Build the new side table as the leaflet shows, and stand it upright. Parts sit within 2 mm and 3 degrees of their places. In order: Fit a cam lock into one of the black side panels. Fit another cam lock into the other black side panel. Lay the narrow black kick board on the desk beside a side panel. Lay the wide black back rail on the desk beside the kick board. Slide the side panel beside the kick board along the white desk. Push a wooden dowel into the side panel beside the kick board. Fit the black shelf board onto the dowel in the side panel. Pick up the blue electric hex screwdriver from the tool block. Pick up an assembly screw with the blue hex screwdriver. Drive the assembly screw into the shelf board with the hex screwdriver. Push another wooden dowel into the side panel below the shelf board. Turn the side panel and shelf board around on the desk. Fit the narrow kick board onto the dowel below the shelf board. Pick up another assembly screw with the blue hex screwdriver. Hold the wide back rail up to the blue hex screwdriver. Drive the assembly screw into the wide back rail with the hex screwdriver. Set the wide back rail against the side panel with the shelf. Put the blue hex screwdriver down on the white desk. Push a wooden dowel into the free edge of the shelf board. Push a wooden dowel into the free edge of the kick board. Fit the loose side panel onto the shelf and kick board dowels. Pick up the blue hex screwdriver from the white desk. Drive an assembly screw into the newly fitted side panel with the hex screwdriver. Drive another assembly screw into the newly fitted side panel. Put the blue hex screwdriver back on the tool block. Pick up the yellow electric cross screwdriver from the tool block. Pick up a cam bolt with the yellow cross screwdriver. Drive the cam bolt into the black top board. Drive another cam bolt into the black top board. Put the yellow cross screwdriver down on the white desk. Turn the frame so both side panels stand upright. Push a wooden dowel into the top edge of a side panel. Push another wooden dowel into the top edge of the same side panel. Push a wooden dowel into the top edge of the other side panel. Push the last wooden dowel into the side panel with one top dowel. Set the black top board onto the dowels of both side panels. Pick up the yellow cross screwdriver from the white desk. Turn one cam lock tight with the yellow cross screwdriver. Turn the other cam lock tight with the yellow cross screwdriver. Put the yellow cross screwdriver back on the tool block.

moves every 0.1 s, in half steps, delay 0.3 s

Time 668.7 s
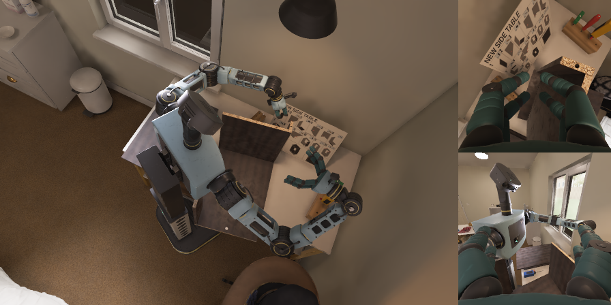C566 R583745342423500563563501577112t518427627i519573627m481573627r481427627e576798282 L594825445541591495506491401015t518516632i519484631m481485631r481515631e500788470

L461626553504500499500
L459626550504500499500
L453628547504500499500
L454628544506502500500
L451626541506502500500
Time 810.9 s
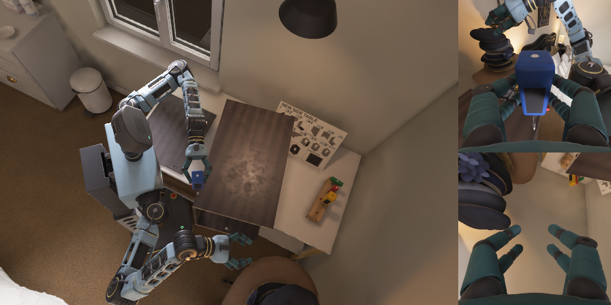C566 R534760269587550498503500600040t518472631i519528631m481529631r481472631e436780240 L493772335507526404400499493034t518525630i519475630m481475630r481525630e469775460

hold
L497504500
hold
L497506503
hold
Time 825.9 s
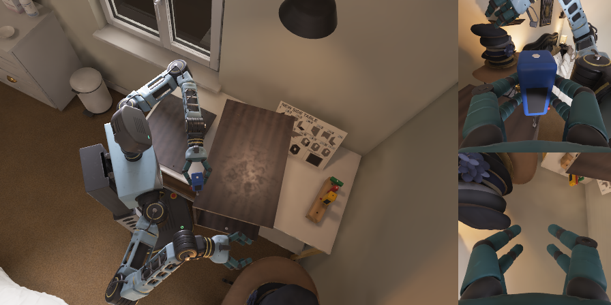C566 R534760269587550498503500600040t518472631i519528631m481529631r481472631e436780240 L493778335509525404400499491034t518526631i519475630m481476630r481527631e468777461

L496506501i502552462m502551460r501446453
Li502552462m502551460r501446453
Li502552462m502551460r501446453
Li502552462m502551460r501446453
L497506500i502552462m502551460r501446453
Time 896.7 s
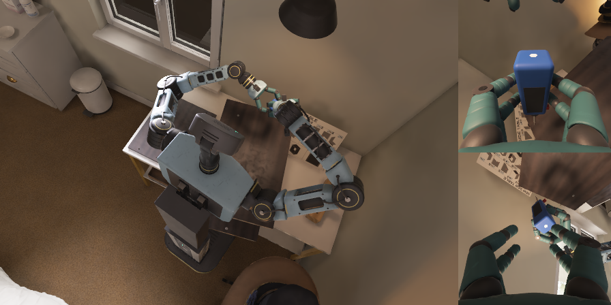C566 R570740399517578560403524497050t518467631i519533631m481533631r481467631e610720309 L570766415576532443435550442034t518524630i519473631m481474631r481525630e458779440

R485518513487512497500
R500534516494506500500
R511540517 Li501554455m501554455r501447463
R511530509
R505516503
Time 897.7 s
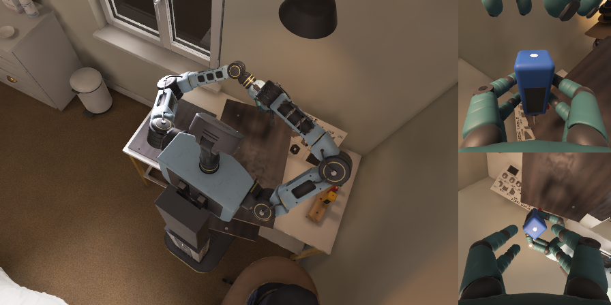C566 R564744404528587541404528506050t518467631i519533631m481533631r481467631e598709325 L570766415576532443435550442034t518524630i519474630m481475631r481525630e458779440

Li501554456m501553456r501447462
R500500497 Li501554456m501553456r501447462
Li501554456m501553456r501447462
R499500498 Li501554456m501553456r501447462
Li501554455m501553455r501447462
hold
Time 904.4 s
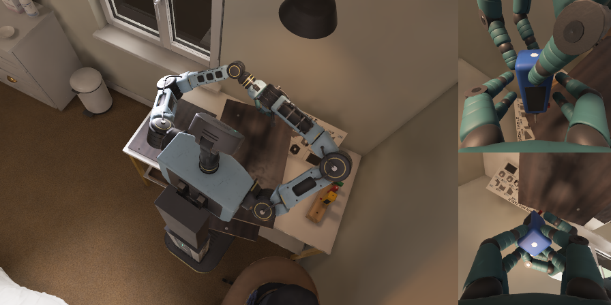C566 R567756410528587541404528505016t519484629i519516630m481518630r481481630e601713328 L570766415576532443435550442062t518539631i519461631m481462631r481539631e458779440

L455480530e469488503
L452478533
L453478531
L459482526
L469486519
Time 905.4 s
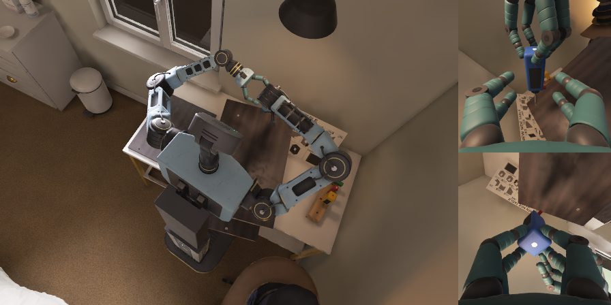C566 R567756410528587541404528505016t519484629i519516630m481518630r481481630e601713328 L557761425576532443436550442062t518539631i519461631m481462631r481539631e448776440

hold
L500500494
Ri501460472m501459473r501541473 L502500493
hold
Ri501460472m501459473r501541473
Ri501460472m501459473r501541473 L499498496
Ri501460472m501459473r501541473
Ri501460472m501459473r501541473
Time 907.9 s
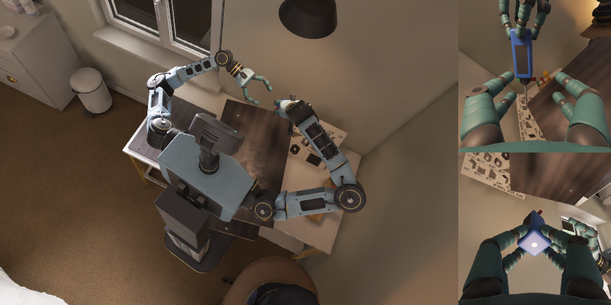C566 R578747403503577563400503501015t519484629i519516630m481518630r481481630e614725308 L557761425576532443435550442062t518539631i519461631m481462631r481539631e448776440

R613520494514496545500i501451454m501450454r501550454
R621538495508502543500i501451454m501450454r501550454
R624552492499506540500i501451454m501450454r501550454
R619568489490512535500i501451454m501450454r501550454
R614578483482518528500i501451454m501450454r501550454
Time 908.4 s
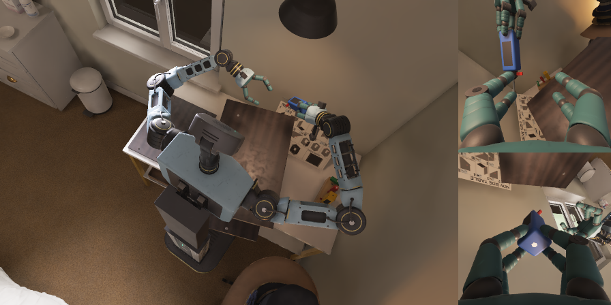C566 R597748402477565573404473494015t519484629i519516630m481518630r481481630e619741293 L557761425576532443435550442062t518539631i519461631m481462631r481539631e448776440

R603586476475522523500i501451454m501450454r501550454
R596590469470526520500i501451454m501450454r501550454
R586594462466528515500i501451454m501450454r501550454e502504506
R579596457463530512500i501451454m501450454r501550455
R571596451464532510500t498532480i501451454m501450454r502550455
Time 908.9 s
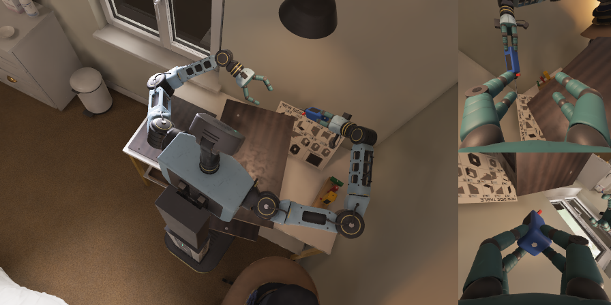C566 R621763400469565569413452507015t519484629i519516630m481518630r481481630e620749290 L557761425576532443435550442062t518539631i519461631m481462631r481539631e448776440

R563596447464534507500i502451454m502450454r502550455
R555596441464534504500i502451454m502450454r502550455
R549596438466534503500i502451454m502450454r502550454
R546596433466536503500i502451454m502450454r502550455
R543596430466536503500i502451454m502450454r502550455
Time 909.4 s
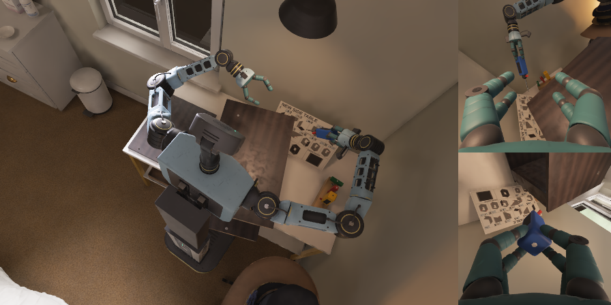C566 R638784391477579557422450538015t519484629i519515630m481518630r481481630e620751290 L557761425576532443435550442062t518539631i519461631m481462631r481539631e448776440

R538596427466536500500i502451454m502450454r502550455
R535598424466536500500i502451454m502450454r502550455
R531598419467538499500i502451454m502450454r502550455
R527600414467538499500i502451454m502450454r502550455
R525598409470538499500i502451454m502450454r502550455
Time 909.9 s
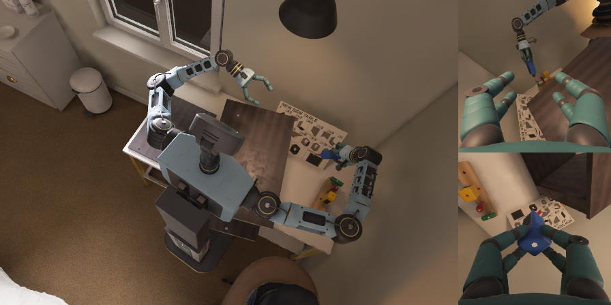C566 R648805376487591540436462567015t519484629i519515630m481518630r481481630e619754286 L557761425576532443435550442062t518539631i519461631m481462631r481539631e448776440

R522598408472536498500i502451454m502450454r502550455
R521598404472536498500i502451454m502450454r502550455
R518596404472536495500i502451454m502450454r502550455
R516594403475536495500i502451454m502450454r502550455
R512588409478534495500i502451454m502450454r502550455
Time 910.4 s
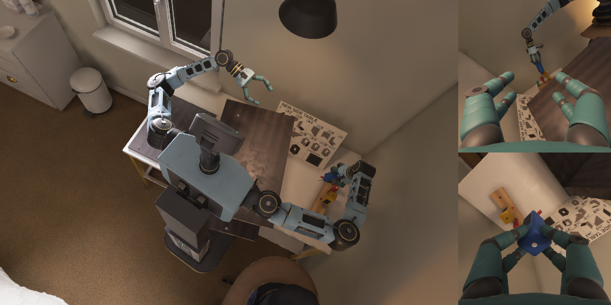C566 R655826358496598522456479587015t519484629i519515630m481518630r481481630e617758282 L557761425576532443435550442062t518539631i519461631m481462631r481539631e448776440

R508578420481528495500i502451454m502450454r502550455
R506566435485522497500i502451454m502450454r502550455
R504558458490514498500i502451454m502450454r502550455
R498550478i502451454m502450454r502550455
R496534493i502451454m502450454r502550455
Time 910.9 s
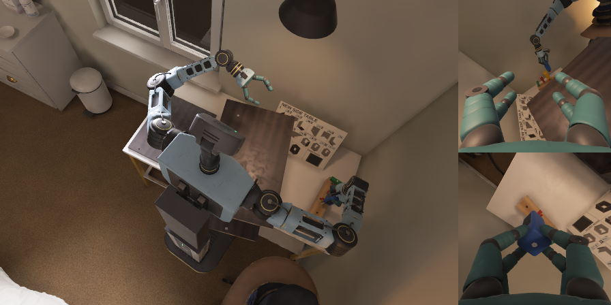C566 R659845340502600505478495597015t519484629i519515630m481518630r481481630e616761279 L557761425576532443435550442062t518539631i519461631m481462631r481539631e448776440

R496516498499500498500i502451454m502450454r502550455
Ri502451454m502450453r502550454
Ri502451454m502450453r502550454
Ri502451454m502450453r502550454
Ri502451454m502450453r502550454
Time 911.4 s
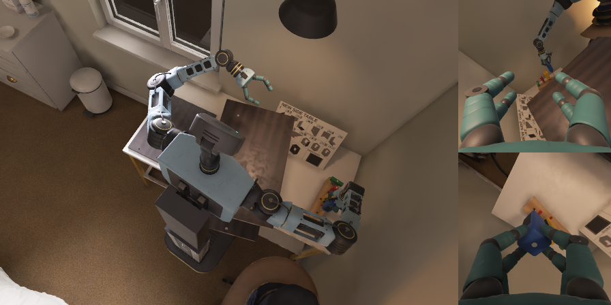C566 R659854336503600502482499598015t519484629i519515630m481518630r481481630e617762281 L557761425576532443435550442062t518539631i519461631m481462631r481539631e448776440

Ri502451454m502450453r502550454
R496496501i502451454m502450453r502550454
R494496502i502451454m502450454r502550455
Ri502451454m502450454r502550455
Ri502451454m502450453r502550454
R496494501i502451454m502450453r502550454
Ri502451454m502450453r502550454
Ri502451454m502450454r502550455
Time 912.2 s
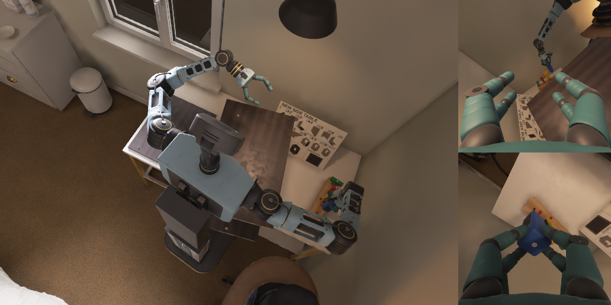C566 R659854336503600502482499598015t519484629i519515630m481518630r481481630e617762281 L557761425576532443435550442062t518539631i519461631m481462631r481539631e448776440

R497496500i502451454m502450454r502550455
Rt498532481i502451454m502450454r502550455
Ri502451454m502450453r502550454
Ri502451454m502450453r502550454
Ri502451454m502450453r502550454
Ri502451454m502450453r502550454
R494498500i502451454m502450453r502550454
R494502500501500502500i502451454m502450453r502550454
R493506501501502502500i502451454m502450453r502550454
R493508501i502451454m502450453r502550454
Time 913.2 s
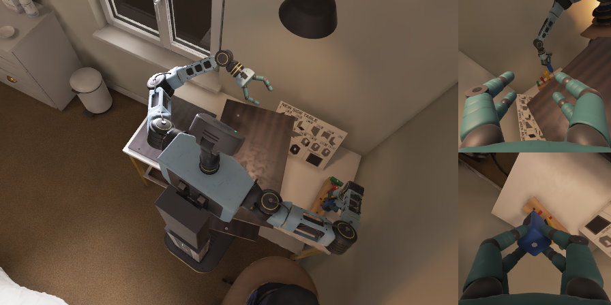C566 R659854336503600502482499598016t519484629i519515630m481518630r481481630e617762281 L557761425576532443435550442062t518539631i519461631m481462631r481539631e448776440

R493510501i502451454m502450453r502550454
R494510500i502451454m502450453r502550454e507498512
R497508500i502451454m502450453r502550454e506496513
R497506500i502451454m502450453r502550454
R496506498i502451454m502450453r502550454
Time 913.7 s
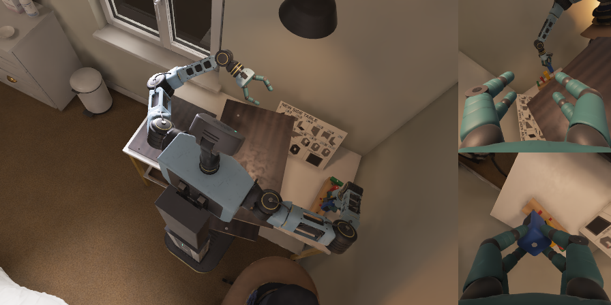C566 R658857336502600502483498599016t519484629i519515630m481518630r481481630e617762282 L557761425576532443435550442062t518539631i519461631m481462631r481539631e448776440

R496508498i502451454m502450453r502550454
R496508498i502451454m502450453r502550454
R497508500i502451454m502450453r502550454
R497508500i502451454m502450453r502550454
R497508500i502451454m502450453r502550454
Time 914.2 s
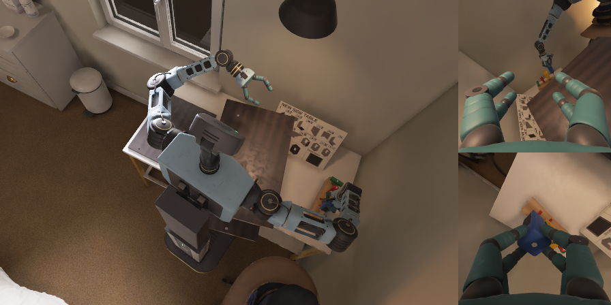C566 R658859336502600502483498599016t519484629i519515630m481518630r481481630e618762283 L557761425576532443435550442062t518539631i519461631m481462631r481539631e448776440

R497496500i502451454m502450453r502550454
R496496498i502451454m502450453r502550454
Ri502451454m502450453r502550454
Ri502451454m502450453r502550454
Ri502451454m502450453r502550454
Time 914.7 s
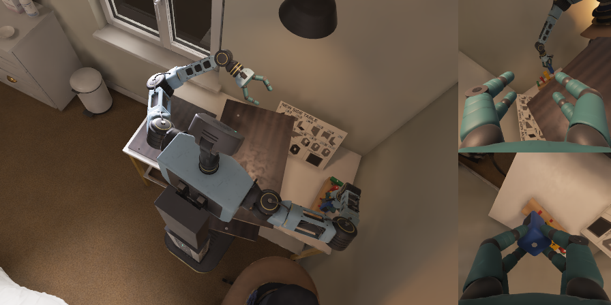C566 R658860336502600502483498599016t519484629i519515630m481518630r481481630e618762284 L557761425576532443435550442062t518539631i519461631m481462631r481539631e448776440

Ri502451454m502450453r502550454
Ri502451454m502450453r502550454
Ri502451454m502450453r502550454
R497498500i502451454m502450453r502550454
R497500500i502451454m502450453r502550454
R497502500i502451454m502450453r502550454
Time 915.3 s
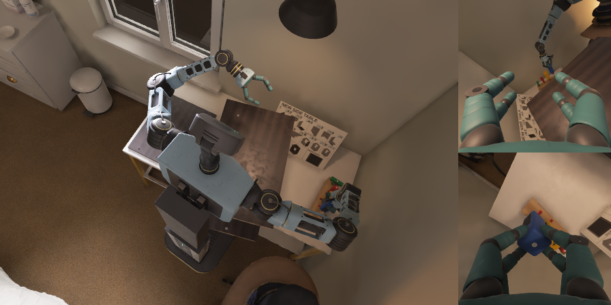C566 R658860336502600502483498599016t519484629i519515630m481518630r481481630e618762284 L557761425576532443435550442062t518539631i519461631m481462631r481539631e448776440

Ri502451454m502450453r502550454
Ri502451454m502450452r502550454
R496500498i502451454m502450452r502550454
R499498498i502451454m502450452r502550454
R499496498i502451454m502450452r502550454
Ri502451454m502450452r502550454
R499494498i502451454m502450452r502550454
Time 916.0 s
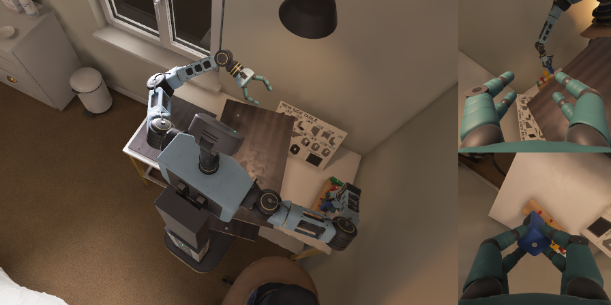C566 R658860336502600502483498599016t519484629i519515630m481518630r481481630e618763284 L557761425576532443435550442062t518539631i519461631m481462631r481539631e448776440

Ri502451454m502450452r502550454
R497498500i502451454m502450452r502550454
Ri502451454m502450452r502550454
R496502501i502451454m502450452r502550454
R496502498i502451454m502450452r502550454
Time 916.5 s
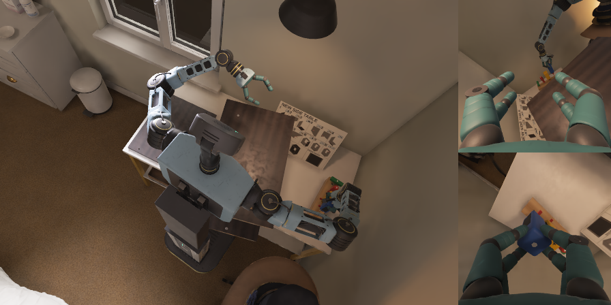C566 R659860336502600502483498599016t519484629i519515630m481518630r481481630e618762284 L557761425576532443435550442062t518539631i519461631m481462631r481539631e448776440

R496502498i502451454m502450452r502550454
R496502498i502451454m502450452r503550454
R496502498i502451454m502450452r503550454
R496502498i503451454m502450452r503550454
R497502500499500498500i503451454m502450452r503550454
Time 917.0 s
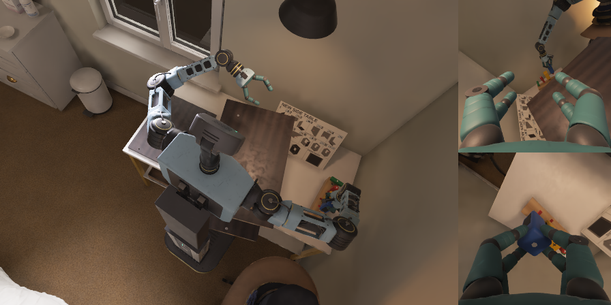C566 R659861336502600502483498599016t519484629i519515630m481518630r481481630e618763285 L557761425576532443435550442062t518539631i519461631m481462631r481539631e448776440

R497502500i503451454m502450452r503550454
R497502500i503451454m502450452r503550454
R497502500499500498500i503451454m502450452r503550454
R497502500i503451454m502450452r503550454
R496502501500500497500i503451454m502450452r503550454
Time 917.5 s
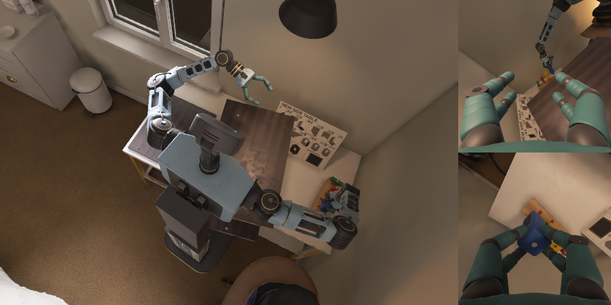C566 R659863336502600502483499599016t519484629i519515630m481518630r481481630e619763285 L557761425576532443435550442062t518539631i519461631m481462631r481539631e448776440

R494502500t498532481i503451454m502450452r503550454
R494502500i503451454m502450452r503550454
R496502498499500498500i503451454m502450452r503550454
R497504500i503451454m502450452r503550454
R497504500i503451454m502450452r503550454
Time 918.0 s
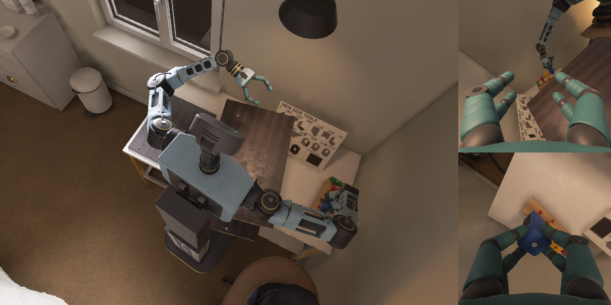C566 R659864336504600502483499599016t519484629i519515630m481518630r481481630e619763286 L557761425576532443435550442062t518539631i519461631m481462631r481539631e448776440

R497502500i503451454m502450452r503550454
R497502500i503451454m502450452r503550454
R496502498i503451454m502450452r503550454
R496502498i503451454m502450452r503550454
R496502498i503451454m502450452r503550454
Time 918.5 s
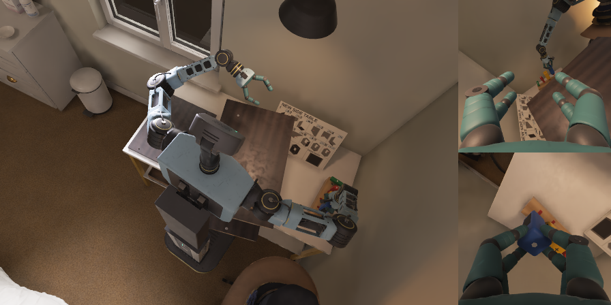C566 R659865336504600501483500599016t519484629i519515630m481518630r481481630e619764287 L557761425576532443435550442062t518539631i519461631m481462631r481539631e448776440

R497502500i503451454m502450452r503550454
R497502500i503451454m503450452r503550454
R497502500500500500500i503451454m503450452r503550454
R497502500501500502500i503451454m503450452r503550454
R497502500i503451454m503450452r503550454
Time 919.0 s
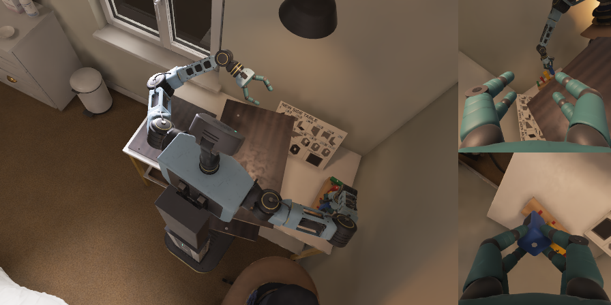C566 R658867336504600501483499599016t519484629i519515630m481518630r481481630e619764287 L557761425576532443435550442062t518539631i519461631m481462631r481539631e448776440

R496502498503500500500i503451454m503450452r503550454
R496502498i503451454m503450452r503550454
R496502498i503451454m503450452r503550454
R497502500i503451454m503450452r503550454
R497502500t498532482i503451454m503450452r503550454
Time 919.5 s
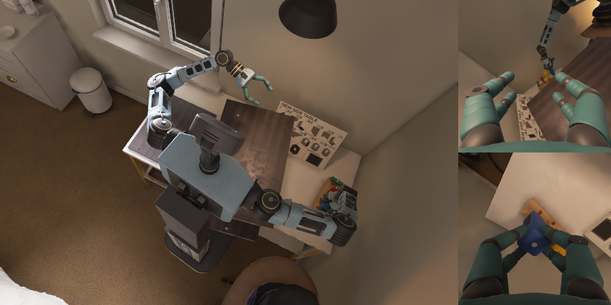C566 R659868336503600502483498599016t518484629i519515630m481518630r481481630e619765288 L557761425576532443435550442062t518539631i519461631m481462631r481539631e448776440

R497502500i503451454m503450452r503550454
R497502500499498498500i503451454m503450452r503550454
R497502500i503451454m503450452r503550454
R497502500i503451454m503450452r503550454
R497502500499500498500i503451454m503450452r503550454
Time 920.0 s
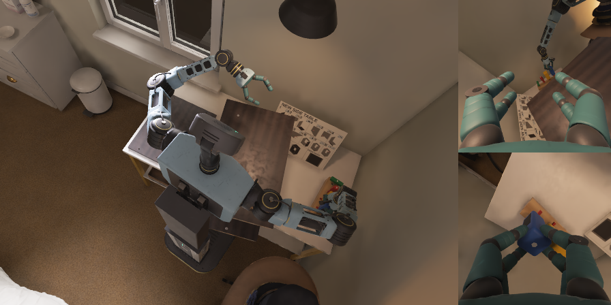C566 R659869336503600502483498599016t518483629i519515630m481518630r481481630e619765289 L557761425576532443435550442062t518539631i519461631m481462631r481539631e448776440

R497502500i503451454m503450452r503550454
R496502498i503451454m503450452r503550454
R496504498i503452454m503450451r503550453
R496504498498500501500i503452454m503450451r503550453
Ri503451454m503450451r503550453
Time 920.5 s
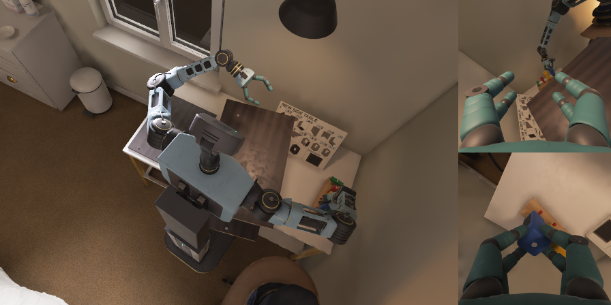C566 R659871336503600501483499598016t518483629i519515630m481518630r481481630e620766290 L557761425576532443435550442062t518539631i519461631m481462631r481539631e448776440

R497502500i503452454m503450451r503550453
R497502500500500500500i503452454m503451452r503550454
R497502500i503452454m503451452r503550454
R497502500i503452454m503451451r503550453
R497502500502500499500i503452454m503451452r503550454
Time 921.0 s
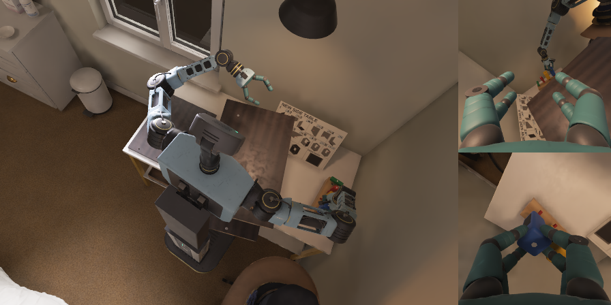C566 R659872336503600501483500598016t518483629i519515630m481518630r481481630e620766291 L557761425576532443435550442062t518539631i519461631m481462631r481539631e448776440

R496502498i503452454m503451452r503550454
R496502498i503452455m503451452r503550454
R496502498i503452455m503451452r503550454
R497502500i503452454m503451451r503550453
R497502500i503452454m503451451r503550453
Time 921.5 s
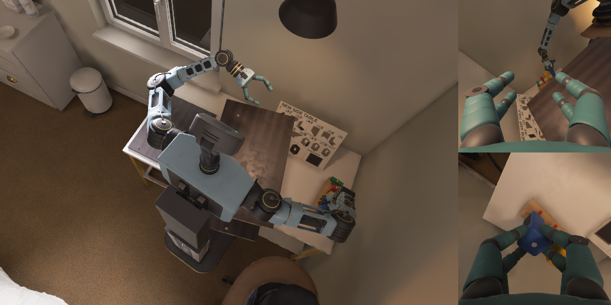C566 R659874336503600502483499598016t518483629i519515630m481518630r481481630e620767292 L557761425576532443435550442062t518539631i519461631m481462631r481539631e448776440

R496502501i503452455m503451452r503550454
R496502501t498532481i503452455m503451452r503550454
R496502501i503452455m503451452r503550454
R497502500499500498500i503452454m503451451r503550453
R496502498i503452454m503451451r503550453
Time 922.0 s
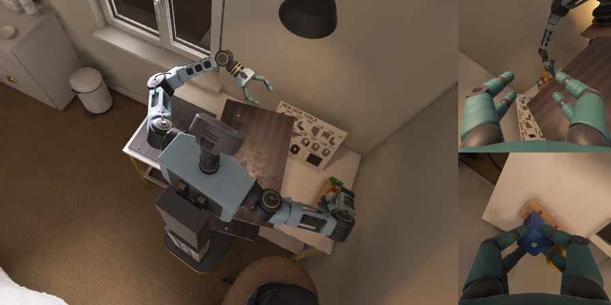C566 R659875336503600502483499598016t518483629i519515630m481518630r481481630e620767292 L557761425576532443435550442062t518539631i519461631m481462631r481539631e448776440

R496504498i503452455m503451452r503550454
R497506500i503452455m503451452r503550454
Ri503452455m503451452r503550454
R499504498i503452455m503451452r503550454
R497502497i503452455m503451452r503550454
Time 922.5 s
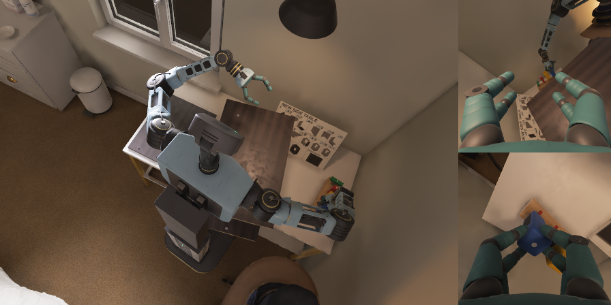C566 R658875336503600501483500598016t518483629i519515630m481518630r481481630e620768293 L557760425576532443435550442062t518539631i519461631m481462631r481539631e448776440

R500502497497500500500i503452455m503451452r503550454
R499498498500500500500i503452455m503451452r503550454
Ri503452455m503451452r503550454
Ri503452455m503451452r503550454
Ri503452455m503451452r503550454
